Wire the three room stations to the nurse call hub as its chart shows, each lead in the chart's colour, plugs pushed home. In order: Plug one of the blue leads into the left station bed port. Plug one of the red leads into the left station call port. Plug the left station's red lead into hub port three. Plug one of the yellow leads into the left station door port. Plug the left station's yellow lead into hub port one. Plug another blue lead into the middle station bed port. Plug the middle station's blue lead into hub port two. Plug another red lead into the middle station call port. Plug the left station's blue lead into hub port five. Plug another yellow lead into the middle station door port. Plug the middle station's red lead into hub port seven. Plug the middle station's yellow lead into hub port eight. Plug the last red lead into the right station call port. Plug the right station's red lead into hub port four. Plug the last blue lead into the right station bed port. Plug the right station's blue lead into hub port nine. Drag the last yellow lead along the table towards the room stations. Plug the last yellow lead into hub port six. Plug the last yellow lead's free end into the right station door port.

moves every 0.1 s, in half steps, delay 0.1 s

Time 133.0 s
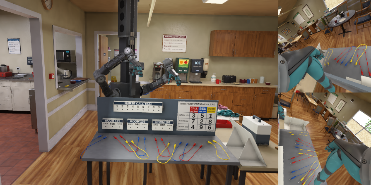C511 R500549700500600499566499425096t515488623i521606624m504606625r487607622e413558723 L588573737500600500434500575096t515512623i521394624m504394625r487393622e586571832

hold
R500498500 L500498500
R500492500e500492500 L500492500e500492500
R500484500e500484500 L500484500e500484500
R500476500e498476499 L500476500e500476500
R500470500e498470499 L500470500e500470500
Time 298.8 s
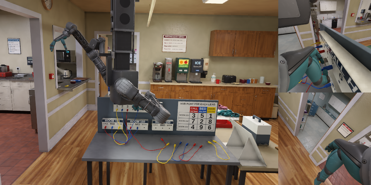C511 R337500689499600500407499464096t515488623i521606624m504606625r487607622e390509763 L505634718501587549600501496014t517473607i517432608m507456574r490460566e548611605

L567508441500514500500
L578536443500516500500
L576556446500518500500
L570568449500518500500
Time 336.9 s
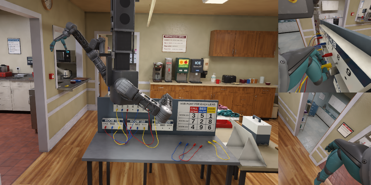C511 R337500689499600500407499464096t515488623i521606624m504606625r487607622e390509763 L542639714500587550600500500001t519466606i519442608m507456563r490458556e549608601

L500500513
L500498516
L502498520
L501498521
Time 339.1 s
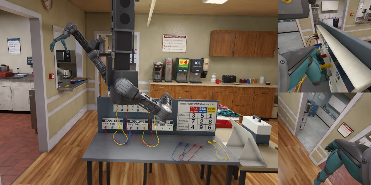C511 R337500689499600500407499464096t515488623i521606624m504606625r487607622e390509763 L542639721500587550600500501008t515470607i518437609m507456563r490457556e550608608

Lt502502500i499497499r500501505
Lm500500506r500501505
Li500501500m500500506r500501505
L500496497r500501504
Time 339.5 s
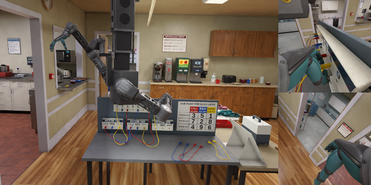C511 R337500689499600500407499464096t515488623i521606624m504606625r487607622e390509763 L542639721500587550600500500012t517472607i517434608m507456570r490458562e550608608

L501494496t501500500r500501503
L501486493r500501502
L500478487t500502500i500498500
L509464474500502500500
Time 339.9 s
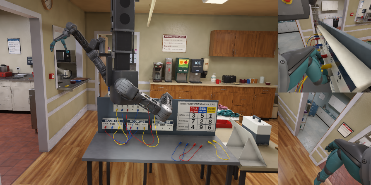C511 R337500689499600500407499464096t515488623i521606624m504606625r487607622e390509762 L542637720500587550600500501011t517472607i517434608m507456574r490460566e550608607

L522460461500504500500t500502500e502490466
L552472452500510500500
L579490451499514502500
L599500449499518502500
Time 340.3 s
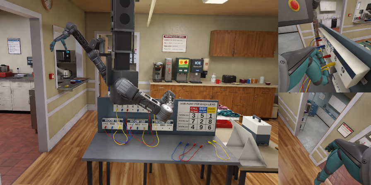C511 R337500689499600500407499464096t515488623i521606624m504606625r487607622e390509763 L550631712502587550600500495014t517474606i517432608m507456574r490460566e551606601

L600504448500520500500
L595510441500524500500
L589514436498526499500
L582520428498530499500
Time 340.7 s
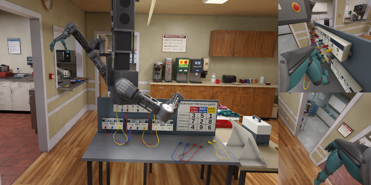C511 R337500689499600500407499464096t515488623i521606624m504606625r487607622e390509763 L570632700509587549598501480014t517474606i517432608m507456574r490460566e551603592

L577524426500532500500
L570528421500534500500
L569526419500534500500
L569528417500536500500
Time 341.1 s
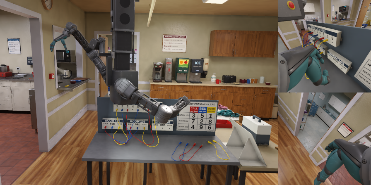C511 R337500689499600500407499464096t515488623i521606624m504606625r487607622e390509763 L586637684520587545591500459014t517474606i517432608m507456574r490460566e547601579

L569530417500536500500
L567530418498534499500
L569528419498534499500e483480458
L569528419500534500500e484482463
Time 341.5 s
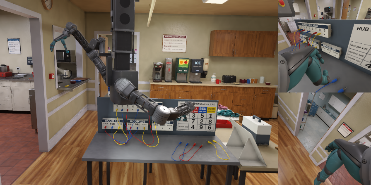C511 R337500689499600500407499464096t515488623i521606624m504606625r487607622e390509763 L600643667530587539578500438014t517474606i517432608m507456574r490460566e542599568

L570528418500534500500e483486468
L566530420500534500500e483488473
L562528419498536499500e487480471
L551524415498536499500e483476468
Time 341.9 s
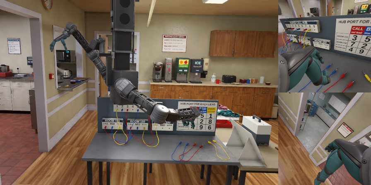C511 R337500689499600500407499464096t515488623i521606624m504606625r487607622e390509762 L616649648540587529558500419014t517474606i517432608m507456574r490460566e538595561

L538520412500538500500
L508514408500538500500
L483508414500536500500
L477502440500524497500e467454452
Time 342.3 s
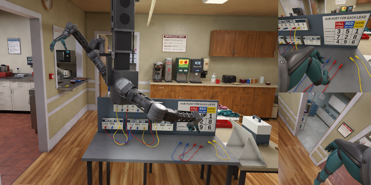C511 R337500689499600500407499464096t515488623i521606624m504606625r487607622e390509763 L620652631545587519538500407014t517474606i517432608m507456574r490460566e533591554

L488500474
L500498497500502500500
hold
L500500500
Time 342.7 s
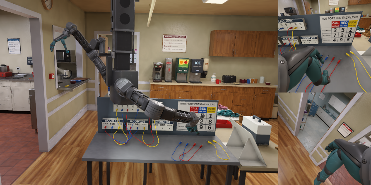C511 R337500689499600500407499464096t515488623i521606624m504606625r487607622e390509763 L618652626547587515531500405014t517474606i517432608m507456574r490460566e529585547

hold
B500501501
B501503507
B503508518
B505514533
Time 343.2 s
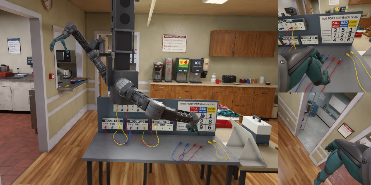C511 R337500687499600500407499463096t515488623i521606624m504606625r487607622e389509762 L618652627547587516532500405014t517474606i517432608m507456574r490460566e530585547

B508520546
B511524558
B514528567
B517530574
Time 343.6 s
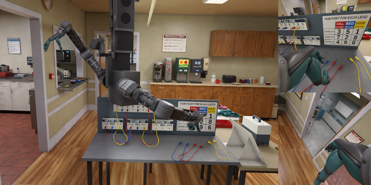C511 R336500660499600500413499451096t515488623i521606624m504606625r487607622e379509744 L623652639544587522545500411014t517474606i517432608m507456574r490460566e544585548

B519532578
B521531580
B523529580
B524527576
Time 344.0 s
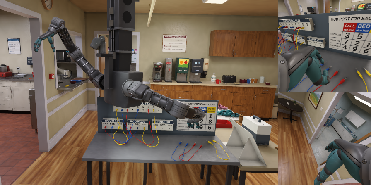C511 R340500615500600500426500433096t515488623i521606624m504606625r487607622e364509707 L624652658538587531563500423014t517474606i517432608m507456574r490460566e567585552

B523524570
B521519562
B518515552
B514511539
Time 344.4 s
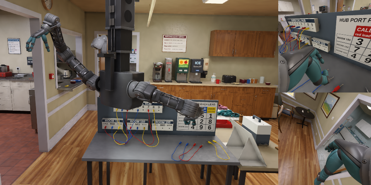C511 R348500578499600500440499420096t515488623i521606624m504606625r487607622e354509671 L619652675531587537577500436014t517474606i517432608m507456574r490460566e584585560

B509506526
B504502512
hold
hold
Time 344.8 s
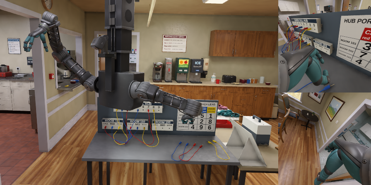C511 R352500566499600500446499416096t515488623i521606624m504606625r487607622e351509656 L615652681529587540581500441014t517474606i517432608m507456574r490460566e590585565

hold
hold
hold
R500508500e500508500 L500508500e500508500
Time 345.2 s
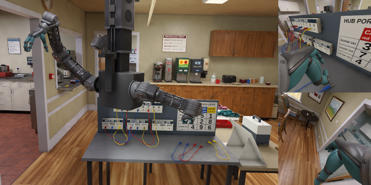C511 R352500567499600499446499416096t515488623i521606624m504606625r487607622e351509657 L616652681529587540581500441014t517474606i517432608m507456574r490460566e590585565

R500524500e500524500 L500524500e500524500
R500542500e499540502 L500542500e500540500
R500552500e496548502 L500552500e499548502
R500552500e496548502 L500552500e499548502
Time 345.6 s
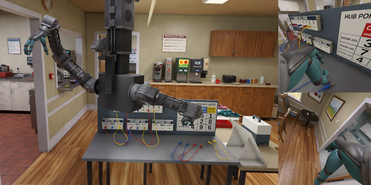C511 R352506567499600500446499416096t515488623i521606624m504606625r487607622e351513657 L616658681529587539581500441014t517474606i517432608m507456574r490460566e590590565

R500548500e499546502 L500548500e499544502
R500544500e500544500 L500542500e500542500
R500536500e504540498 L502536501e501540498
R500522500e507530495 L500524500e500532497
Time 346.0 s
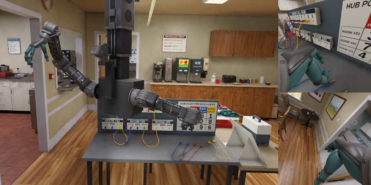C511 R352516567499600499446499416096t515488623i521606624m504606625r487607622e350523657 L616668681529587540581500441014t517474606i517432608m507456574r490460566e590599565

hold
hold
hold
hold
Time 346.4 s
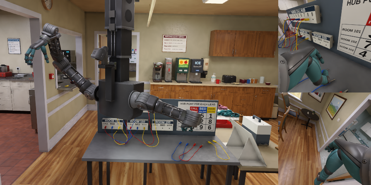C511 R352518567500600499446499416096t515488623i521606624m504606625r487607622e351527657 L616670680529587540581500441014t517474606i517432608m507456574r490460566e590603565

hold
L513530490500506500500
L528560482500514500500
L534578474500518500500
L533576475500518500500
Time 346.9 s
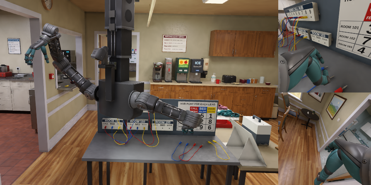C511 R352518567500600499446499416096t515488623i521606624m504606625r487607622e351527657 L619675679531587538578500438014t517474606i517432608m507456574r490460566e590605565

L536574475500518500500
L535570477501518498500
L521548484501512498500
L509522492
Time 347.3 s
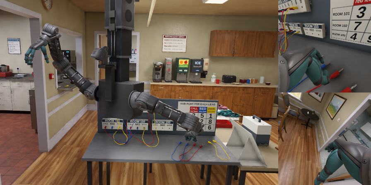C511 R352518567500600500446499416096t515488623i521606624m504606625r487607622e351527657 L626691674535587534570500428014t517474606i517432608m507456574r490460566e588610566

hold
hold
hold
hold
L500500500
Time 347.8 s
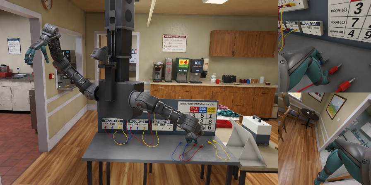C511 R352518567499600499446499416096t515488623i521606624m504606625r487607622e351527657 L627693673536587534568500427014t517474606i517432608m507456574r490460566e588612567

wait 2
L515512513500502500500
L529524524
L530530530
L525530523
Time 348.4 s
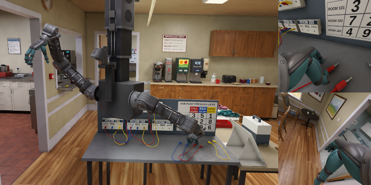C511 R352518567500600499446499416096t515488623i521606624m504606625r487607622e351527657 L631697676536587534568500426014t517474606i517432608m507456574r490460566e587615570

L515526513
L508524506
L505520504
L503520500
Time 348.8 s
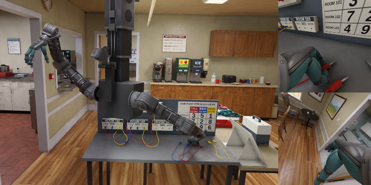C511 R352518567500600499446499416096t515488623i521606624m504606625r487607622e351527657 L634702678536587534568500426014t517474606i517432608m507456574r490460566e586621577

L500512500
L500506500
hold
hold
L500504500
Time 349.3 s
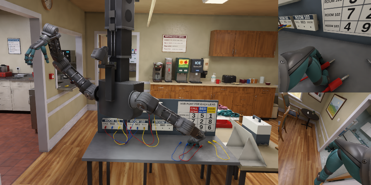C511 R352518567500600499446499416096t515488623i521606624m504606625r487607622e351527657 L634704678537587533568500426014t517474606i517432608m507456574r490460566e585622578

L500506500
Lt499501500
hold
Li499499500
Lt499501501
Li499499501
hold
L498502499t500496499i500504499m500500499r500500499
L498500499t501490497i502510496m500500497r500500497
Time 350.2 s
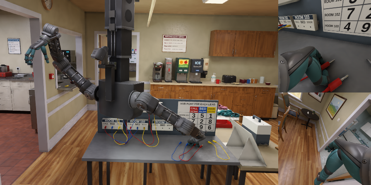C511 R352518567500600499446499416096t515488623i521606624m504606625r487607622e351527657 L634704678537587534568500426014t517474606i517432607m507456574r490460566e585622578

Lt502482493i503516492
Lt503480491i504518490m500500497r500500497
Lt502485494i503513494m500500497r500500497
Lt502489496i502510496m500500497
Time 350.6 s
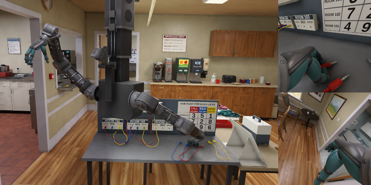C511 R352518567500600499446499416096t515488623i521606624m504606625r487607622e351527657 L634704678537587533568500426002t518466604i518440605m507456571r490460563e585622578

Lt500495497i499507497m500500497r500500497
Lt501493496i495508497m500500497r500499497
Lm500500497
Lt501492497i501509497m500500497r500499497
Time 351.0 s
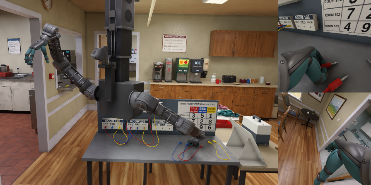C511 R352518567499600500446499416096t515488623i521606624m504606625r487607622e351527657 L634704678537587534568500426001t517465604i519440606m507456567r490459559e585622578

L498488496t502490496i502511495m500500497r500499498
L497468495t502487494i502513493m500499498
L492446494498498499500t502490496i502510495r500499499
L485434496498496499500t501492496i502509495m500499499r500499499
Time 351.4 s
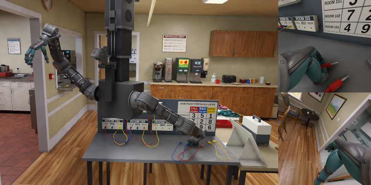C511 R352518567499600500446499416096t515488623i521606624m504606625r487607622e351527657 L633701678537587533568500426001t517465605i518440607m507456563r490458556e586620576

L463434511500484500500
L439442530500470503500
L422448545500462503500
L417450548500460500500t501491496i502510495
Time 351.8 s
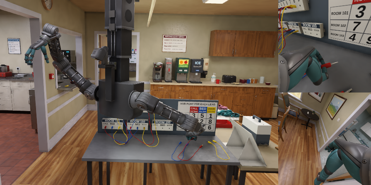C511 R352518567499600499446499416096t515488623i521606624m504606625r487607622e351527657 L624687681531587538577500437002t517465605i518440607m507455562r490457555e589612572

L413460543500460500500t501492496i502509495
L409468539500462500500
L401476538502468501500
L396484536500474503500
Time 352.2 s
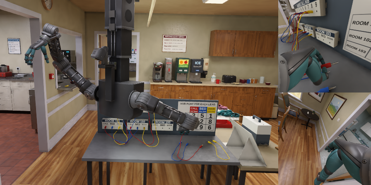C511 R352518567500600499446499416096t515488623i521606624m504606625r487607622e351527657 L608680689522587544590499457002t517465605i519440608m507455562r490457555e589612575

L392492530499476502500
L390498526500478500500
L390502526502478501500
L390502526500478503500
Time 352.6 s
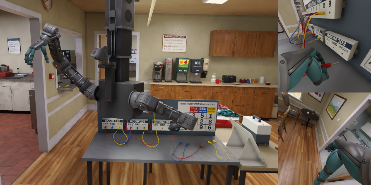C511 R352518567500600499446499416096t515488623i521606624m504606625r487607622e351527657 L586678696514587547596499473002t517465605i519440608m507455562r490457555e589614579

L389502528499478502500
L392502528500478500500
L395504530500478500500
L404506532500480500500
